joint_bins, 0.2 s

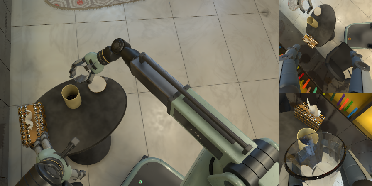R joints 15 74 184 58 -63 -37, 733 -163 893, 50 65 -58, 85 -21 49, 14, tips 0 -32 144, 12 -2 144, -12 0 145. L joints 1 115 11 15 -103 0, 490 114 1152, 21 -25 -94, -97 5 -23, 126, tips 0 75 145, 12 -74 147, -12 -74 147. Torso joints 688. Camera 337 112 1880, 12 -36 -93, -80 -58 12

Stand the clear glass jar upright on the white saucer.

134 122 131 143 122 140 0 128 128 128 128 128 128 128 128 128 128 128 128 128 128 128 255 128 128 128 128 128 128 128 128 128 128
